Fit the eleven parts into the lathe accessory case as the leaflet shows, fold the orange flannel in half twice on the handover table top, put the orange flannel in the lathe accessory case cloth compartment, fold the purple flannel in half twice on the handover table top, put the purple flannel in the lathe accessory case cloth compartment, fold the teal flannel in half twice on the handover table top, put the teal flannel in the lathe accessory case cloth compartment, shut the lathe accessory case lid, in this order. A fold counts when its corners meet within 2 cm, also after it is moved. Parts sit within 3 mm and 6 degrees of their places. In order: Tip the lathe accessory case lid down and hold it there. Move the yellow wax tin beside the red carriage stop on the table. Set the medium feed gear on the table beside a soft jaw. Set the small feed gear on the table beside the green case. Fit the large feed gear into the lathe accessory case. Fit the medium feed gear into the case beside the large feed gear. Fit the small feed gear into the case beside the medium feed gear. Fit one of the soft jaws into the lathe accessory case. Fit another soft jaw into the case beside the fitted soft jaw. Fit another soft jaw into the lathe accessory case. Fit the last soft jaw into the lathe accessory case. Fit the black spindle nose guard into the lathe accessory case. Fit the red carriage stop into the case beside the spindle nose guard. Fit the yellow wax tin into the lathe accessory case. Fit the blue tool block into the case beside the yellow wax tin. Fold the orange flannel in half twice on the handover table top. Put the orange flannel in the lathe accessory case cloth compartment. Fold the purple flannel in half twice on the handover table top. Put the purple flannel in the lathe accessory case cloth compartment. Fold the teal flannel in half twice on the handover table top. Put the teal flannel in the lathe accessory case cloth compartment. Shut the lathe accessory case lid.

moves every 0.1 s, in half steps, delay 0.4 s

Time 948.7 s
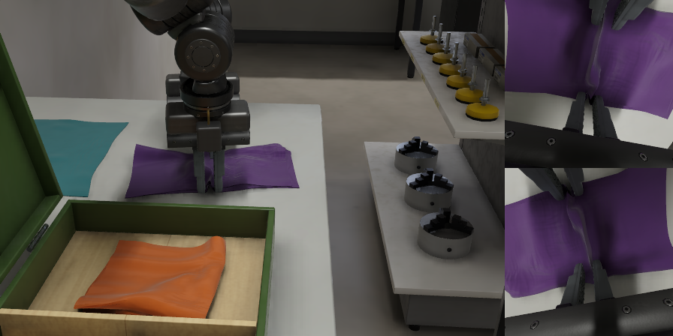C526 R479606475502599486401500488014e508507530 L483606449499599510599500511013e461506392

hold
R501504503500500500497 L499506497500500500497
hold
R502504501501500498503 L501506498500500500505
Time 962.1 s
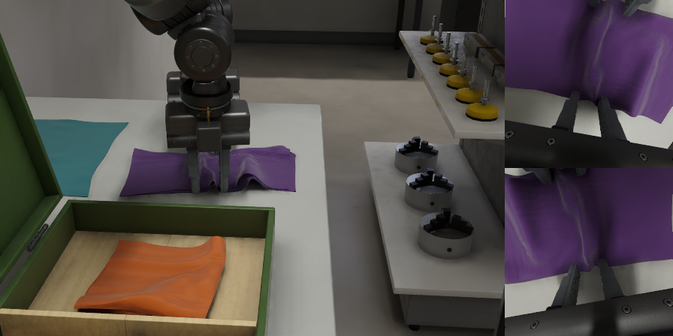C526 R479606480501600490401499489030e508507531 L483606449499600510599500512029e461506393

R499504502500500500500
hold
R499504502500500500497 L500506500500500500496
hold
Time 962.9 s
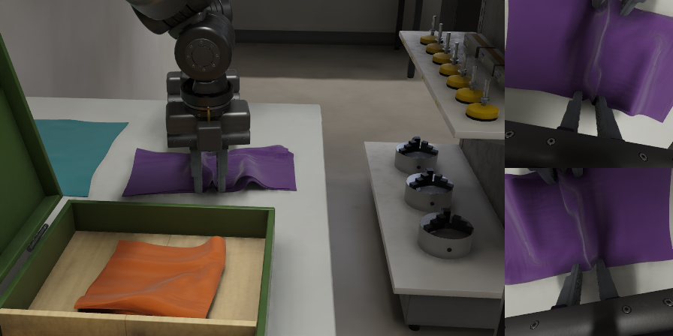C526 R479606480501600490401500488022e508507531 L483606449499600510599500511021e461506393

hold
hold
hold
hold
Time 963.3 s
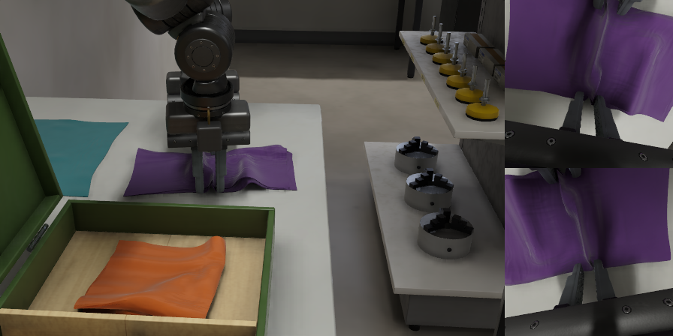C526 R479606479501600490401499488017e508507531 L483606449499599510599500511018e461506393

R501504503500500500496 L498506499498500499495
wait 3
R500504500501500498496 L500506500499500502496
hold
L501506498500500500500
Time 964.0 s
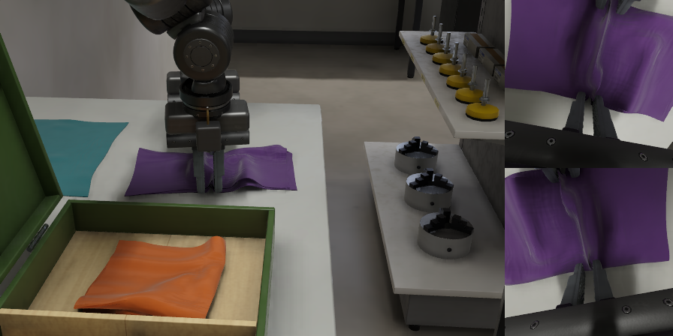C526 R479606480500600490401499488014e508507531 L483606449499600510599500511013e461506393

hold
R501504503500500500497 L501506498500500500497
R501504503500500500497
L500506500498500499504
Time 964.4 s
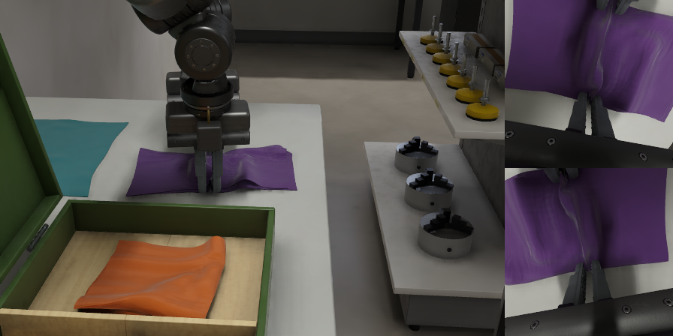C526 R479606479501600491401500488011e508507531 L483606449499600509599500511009e461506393

hold
L498506499500500500495
hold
hold
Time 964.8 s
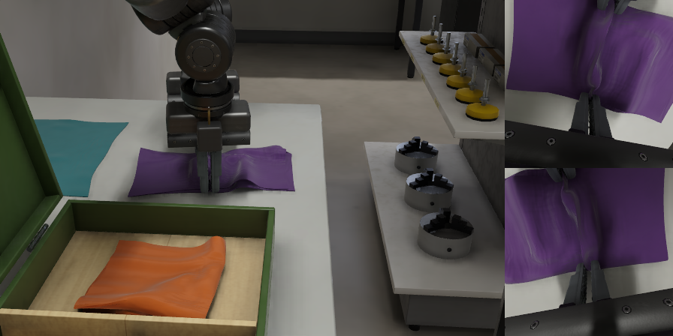C526 R479606479501600490401500488009e508507531 L483606449498599510599500511004e461506393

hold
hold
hold
hold
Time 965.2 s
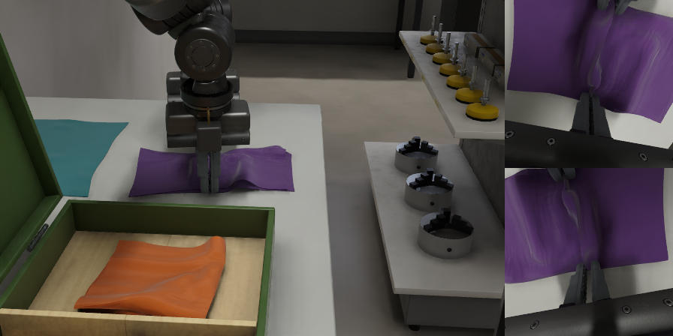C526 R479606479501600490401500488009e508507531 L483606449499599510599500511002e461506392

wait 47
R501496503 L501498498
R501488503 L501492498
R499484502 L500486500498498499500
R500482500500500500495 L498482499
R498480499 L497478501
R497476501 L496476500
R492470502 L490470501499500502500
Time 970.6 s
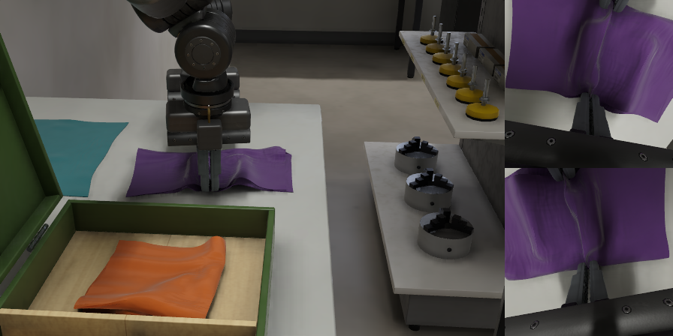C526 R479604480501600490401500488006e508507532 L483605449499600510599500511002e461506392

R486464503501500503500 L485464502501502503500e485472502
R482458503501502503500 L482458503e482466503
R482458503499504502500 L480456502499502502500
R481456504499504502500e486470510 L477456502498502503500
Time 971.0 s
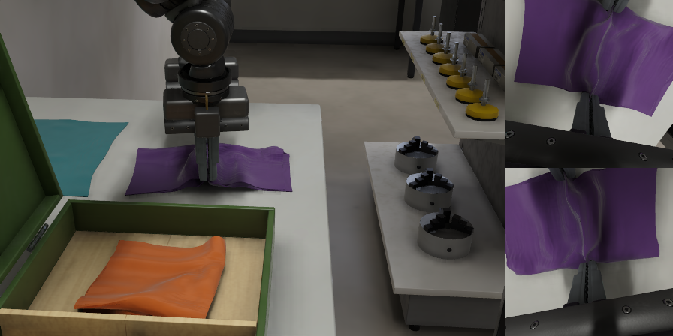C526 R479600480501600490401500488002e507505533 L482600449499600509599500512002e459503392

R482456503501502503500e486468510 L477456502498504503500
R480454502501502503500 L477456502
R482456503501502503500 L477454502501504503500
R479456503500504504500 L476456501
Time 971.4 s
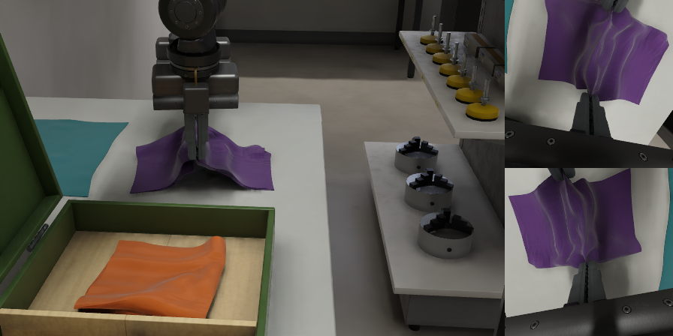C526 R475592480499599490401498490002e505500535 L478591449497600509599502511002e456497392

R476460504 L471460501500504504500
R469466504501504503500 L465466504498504503500
R462472504501506503500 L459472505498506503500
R456476506500506504500 L452478505500506504500
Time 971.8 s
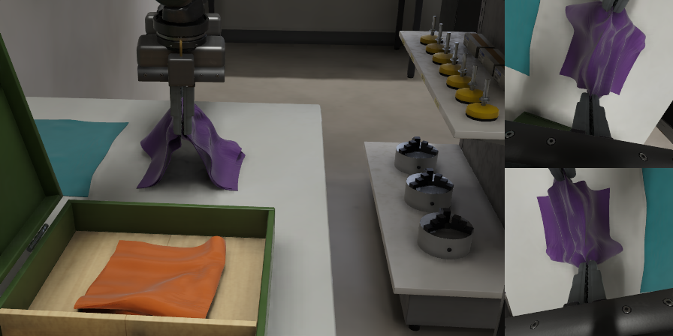C526 R471582481497599490400496491002e502494537 L473582450495599510600504508002e453490393

R455478505500506504500 L447480505500506504500
R456480506500506504500 L447480505501506503500e492472495
R454480506500506504500 L447478505501506503500e492472495
R455480507500506504500 L450480504500506504500e493478496
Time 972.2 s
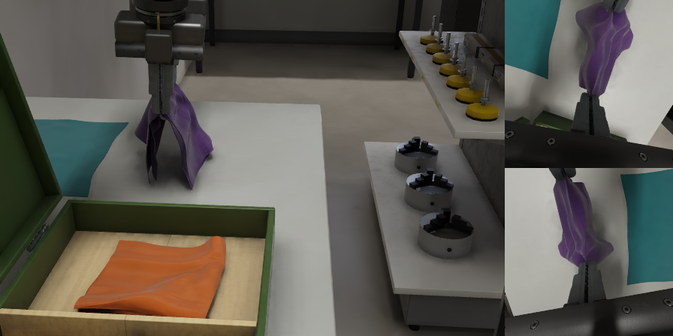C526 R464575482494599490400494495002e500490537 L466575450493599509600507505002e450484392

R459482505500506504500 L452482505500506504500e494478499
R472488504501504503500 L467488503
hold
hold
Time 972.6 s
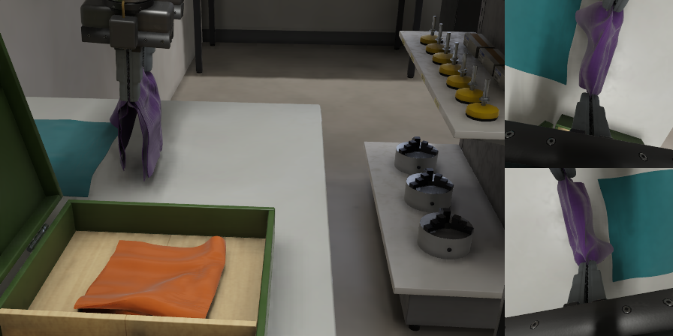C526 R455571483491599490400491499002e498486535 L455571451491599509600509501002e448479391

R503498499
hold
hold
hold
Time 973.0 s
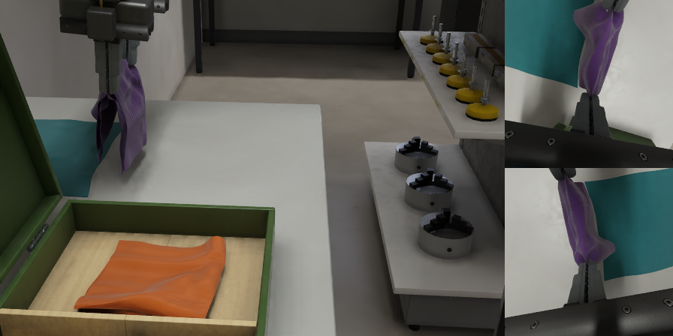C526 R450569483490599490401490501002e496484533 L449569452490599510599510499002e448476391

R502500501
hold
hold
hold
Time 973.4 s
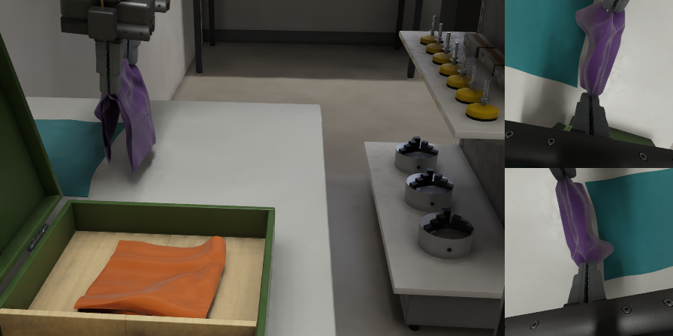C526 R450569483489599490401489501002e496484533 L450569452490599510599510499002e448476391

hold
hold
hold
hold
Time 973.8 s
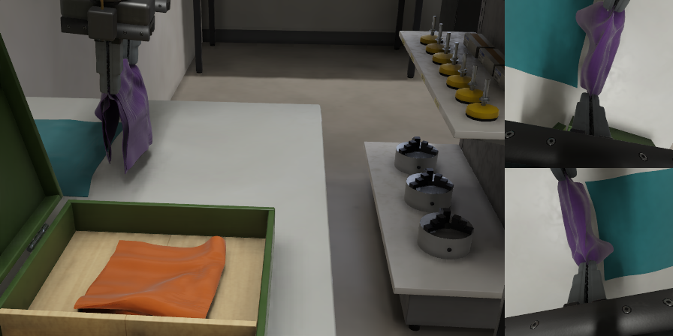C526 R450569483489599490401489501002e496484533 L450569452490599510599510499002e448476391

hold
hold
hold
hold
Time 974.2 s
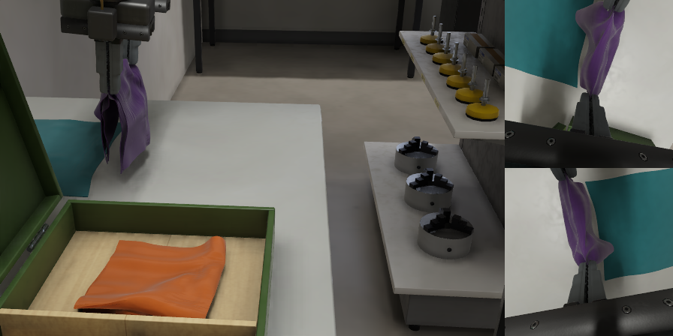C526 R450569483490599490401490501002e496484533 L450569452490599510599510499002e448476391

hold
hold
hold
hold
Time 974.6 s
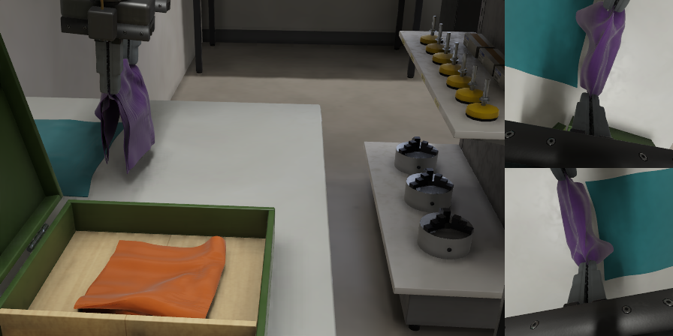C526 R450569483489599490401490501002e496484533 L450569452490599510599510499002e448476391

hold
hold
hold
hold
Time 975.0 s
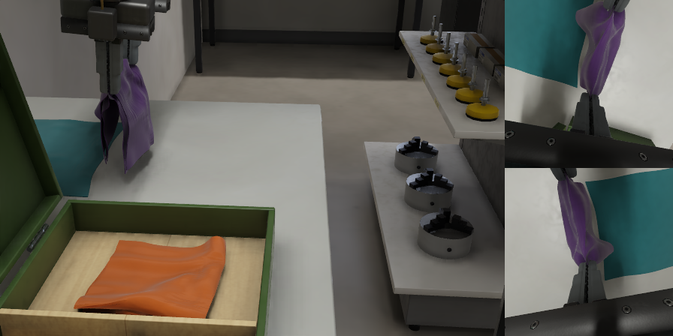C526 R450569483489599490401490501002e496484533 L450569452490599510599510499002e448476391

hold
hold
hold
hold
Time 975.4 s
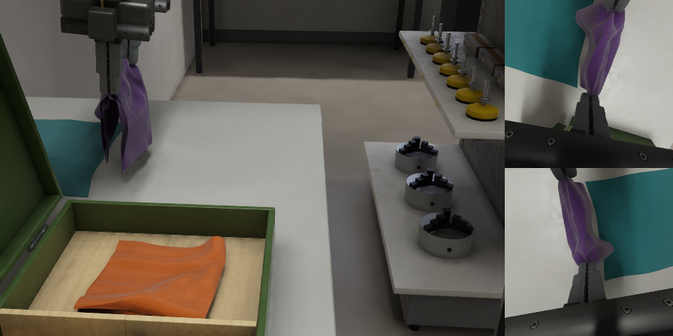C526 R450569483489599490401490501002e496484533 L450569452490599510599510499002e448476391

hold
hold
hold
hold
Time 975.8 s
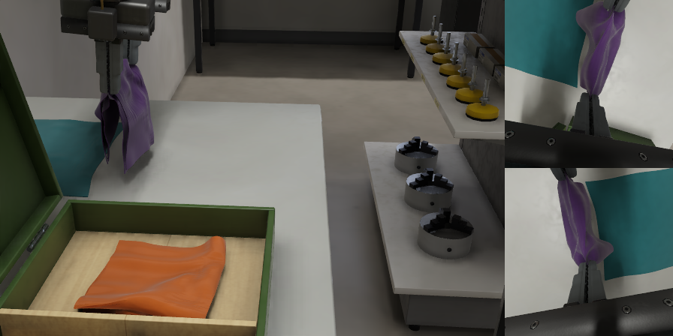C526 R450569483489599490401490501002e496484533 L450569452490599510599510499002e448476391

hold
hold
R504508500 L503508499
R507518500 L508518498
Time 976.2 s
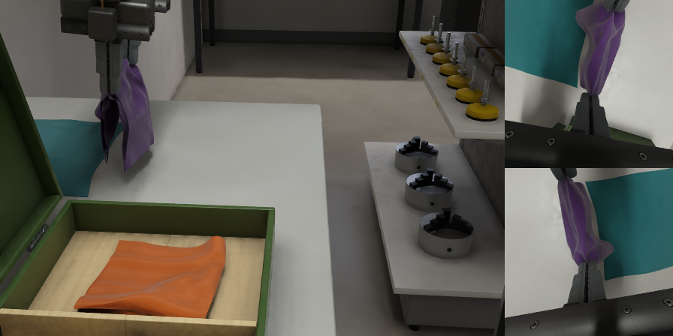C526 R450569483489599490401490501002e496484533 L450569452490599510599510499002e448476391

R512522500 L513524499
R514520500 L514520500
R519518500 L519516500
R523516500 L523514500501500503500
R528512501501500503500 L526512500
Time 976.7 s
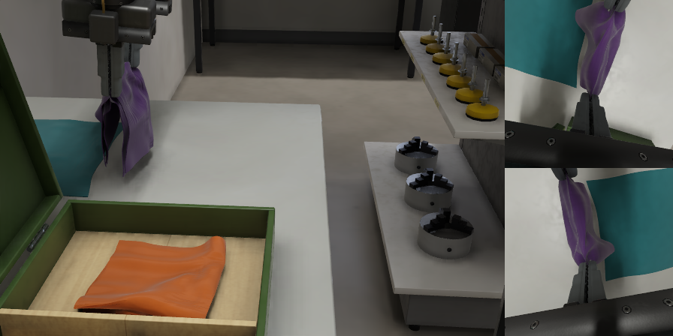C526 R451571483490599490401490501002e497485533 L450571452490599510599510499002e448477391

R529510499 L529510499
R531510500 L532510499499500502500
R531512500499500502500 L532512499
R529512499501500503500 L529514499501500503500
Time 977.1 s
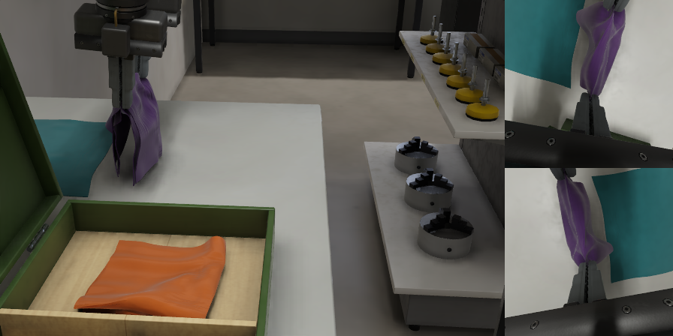C526 R455575483489599490401490501002e499488534 L454575452489599510599511499002e449481391

R529514499501500503500 L529514499501500503500
R529516499501500503500 L529516499
R531518500500502504500 L529518499498500503500
R529516499 L529518499500500504500
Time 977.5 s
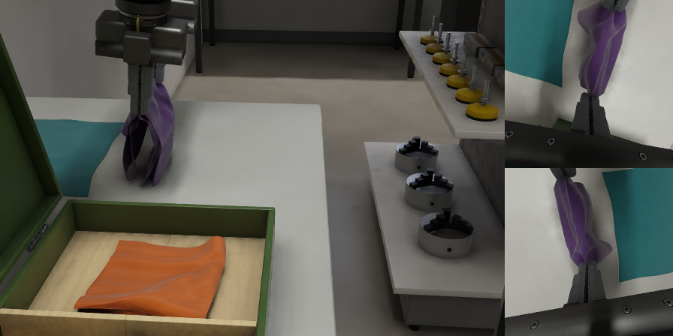C526 R461577483488599490401488501002e501491538 L460577452488599510599512499002e450483393

R529518502501500503500 L531518500500500504500
R526522500500500504500 L527520498500500504500
R524524499500500504500e514514511 L524524499500500504500e509516515
R524524499500500504500 L524526499500502504500
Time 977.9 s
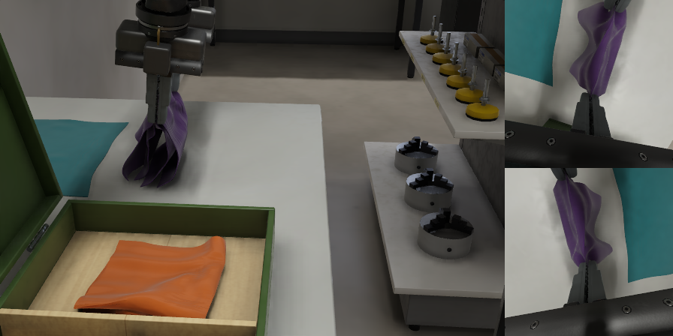C526 R466580483485598491401485501002e504494541 L466581452486599510599514499002e452487395

R523526500501500506500 L523526500500500504500
R523528500501500506500 L522526499501500506500
R523526500501500506500 L523526500501500506500
R523526500500500504500 L524526499500500504500
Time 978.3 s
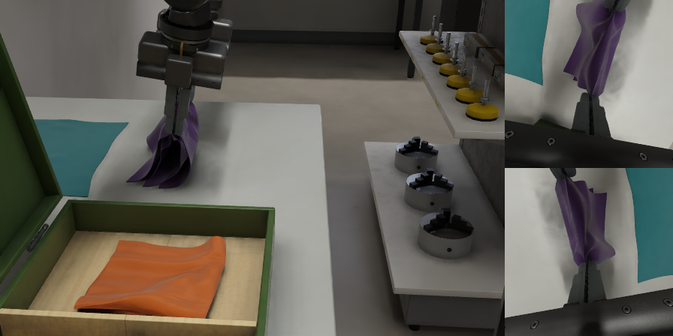C526 R472585483483598490401483501002e508498543 L471585452483598509599517499002e454491397

R523526500500500504500 L524526499500500504500
R523526500500500504500 L523526498500500504500
R524526499500500507500 L523526500501500506500
R524528499 L523526500501500506500
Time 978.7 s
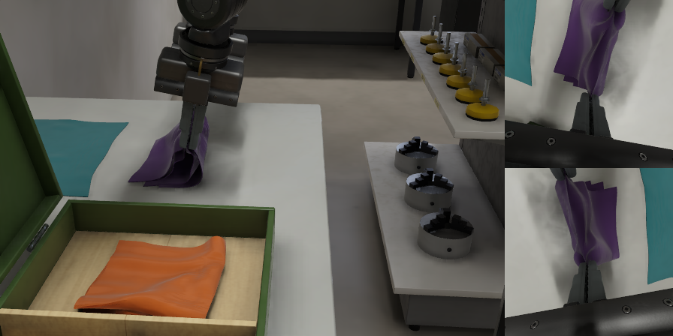C526 R477590483479597491402480501002e511502544 L476590452480597510598520499002e457496400

R522526499500500504500 L523526498499500506500
R522526499500500504500 L523526498500500504500
R521522501500500504500 L522522499500500504500
R519518500501500503500 L517518499
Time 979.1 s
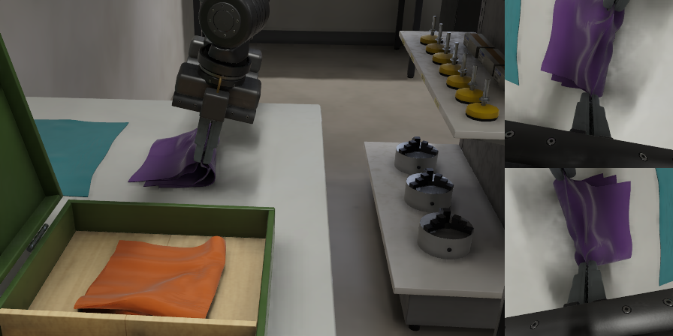C526 R482595483476597491403476501002e515506546 L481596452477597510597523499002e460501402

R514514500501500503500 L513514499
R512512500 L510512499e505504508
R509510501 L510508499
L506504501
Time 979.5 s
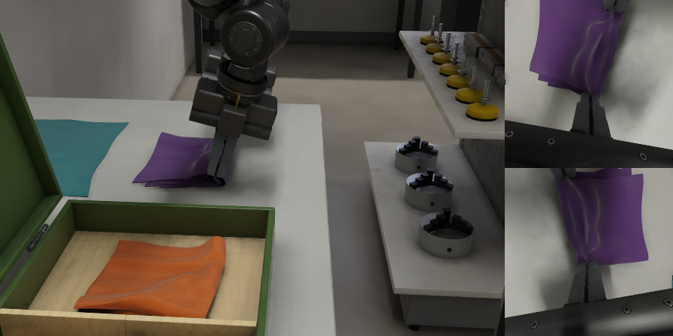C526 R486600483474596491404474501002e520510547 L485600452474596510596526499002e464506404

R502502501 L503502499
hold
hold
R504500500499500497510 L504500498501500498510
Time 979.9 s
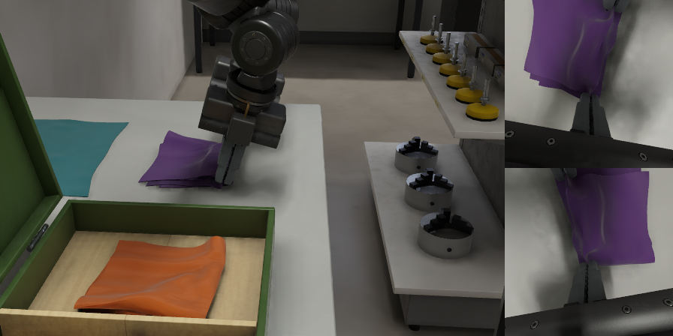C526 R488603483472596491404472501002e522512548 L488603452473596510596527499002e466508406

R509500501500500496518 L508500498499500497518
R512500500500500496500 L510500499500500496500
R510500499500500496500 L511500502500500496500
R510498499500500496500 L509500501500500496500
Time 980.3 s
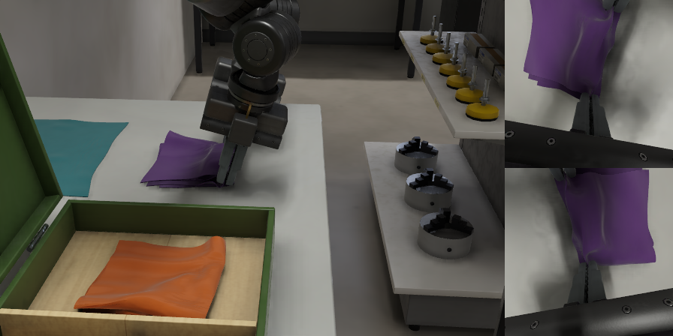C526 R489604483472596491404472501002e522512548 L488604452473596510596527499002e466508406

R508498498500500496500 L510498499499500494500
R513498499500500493500 L513498499500500493500
R514498500500500493500 L516498501500500493500
R516496501500500493500 L518496502500500493500
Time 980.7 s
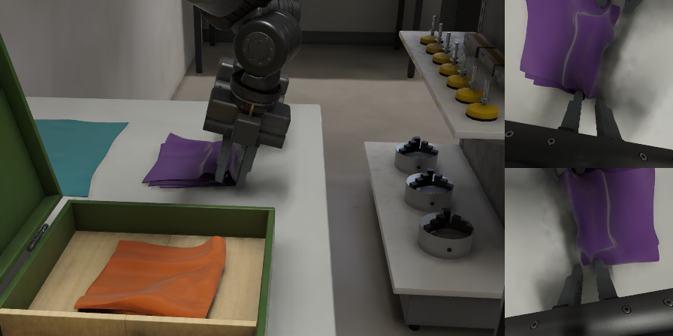C526 R491604483476597491403476501020e522512548 L490604451476596510597525499020e466509405

R516492501500500493500 L516492501500500493500
R514486500499500490500e486486496 L513486499499500490500
R508480498500500488500e480482494 L507478500500500488500
R503474499500500488500 L503474499500500488500
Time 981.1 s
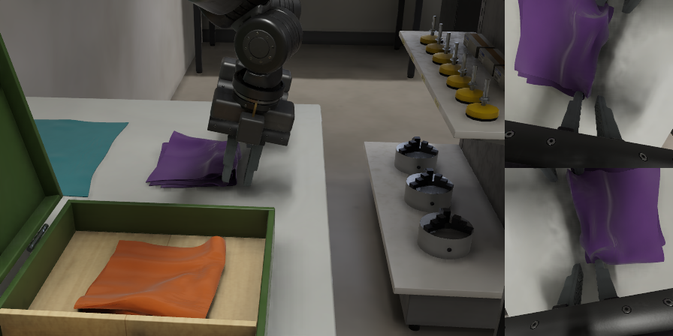C526 R493603483480597491402480501020e521512547 L493603451480598510598520499020e466509404

R498472499500500488506 L498474499500500488515
R491478499499500490500 L484482499497496489500
R481486500496500491511 L467490500495490492531
R477490502495500492500 L457496501494488494500
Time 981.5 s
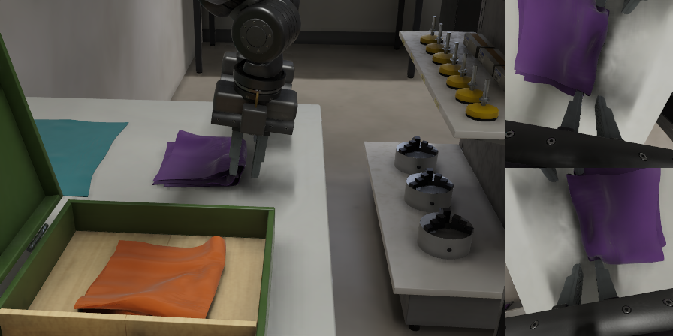C526 R496600483487599490401487501020e519510547 L495600451487599510599513499020e465507403

R476492501494500494506 L457498501493488493519
R477492500496500495500 L457498501493488493500
R477490500496500495505 L458498500494488494517e489482503
R478490501497500493500 L458496500494486494500
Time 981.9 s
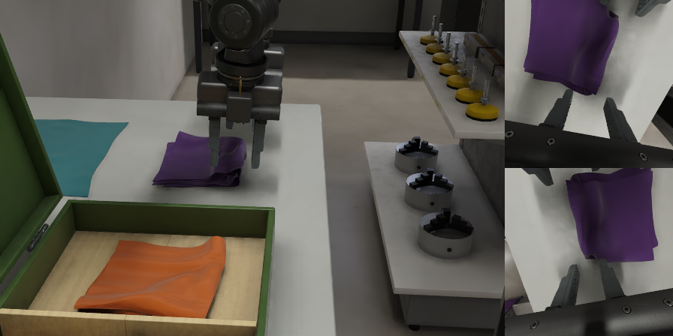C526 R493596483493599489400493501031e516507546 L491597451493599507600507503051e461504401

R478492501497500493500 L460496501494488494500
R486494500 L474498500496492495500
R493498500498500499500 L491500499
hold
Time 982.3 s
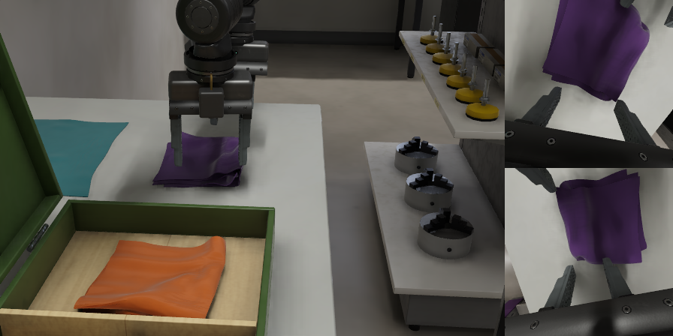C526 R489594483497599486400497501042e514505546 L482596451498600502599502511082e459501400

R503500499
hold
hold
hold
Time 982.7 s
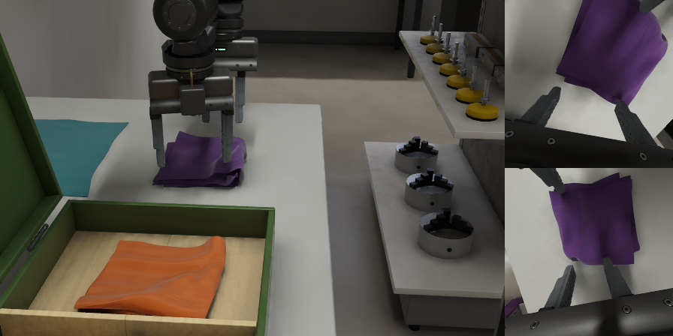C526 R486593483500599484400500501042e512503545 L477596451500600500599500516082e458499401

R500502500
hold
hold
hold
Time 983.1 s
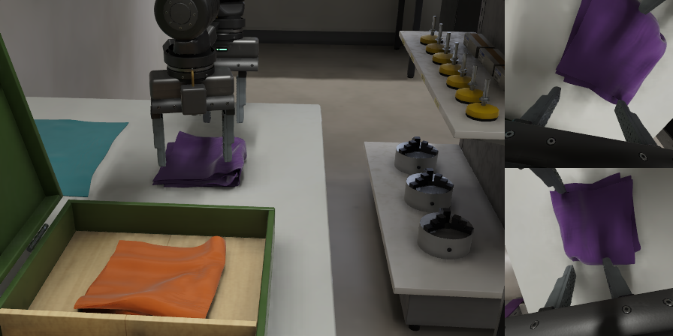C526 R486593483500599484400500502042e512503545 L478596451500600500599500516082e458499401

R501508494500500500486 L499510497500508500497
R500518488500500500472 L500520493500514500500
R502526485 L499526490500518500500
R502524485500500500471 L497524489500516500497
R502524485 L498522492500516500500
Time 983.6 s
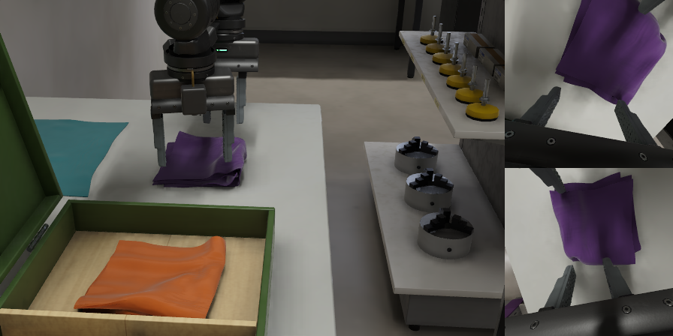C526 R486594483500599484400500501042e512503545 L478596451500600500599500516082e458499401

R500522488 L498522492502514501500
R501524494 L499520494502510501500
R500522496 L499518497500506500500
R501522498 L500514500
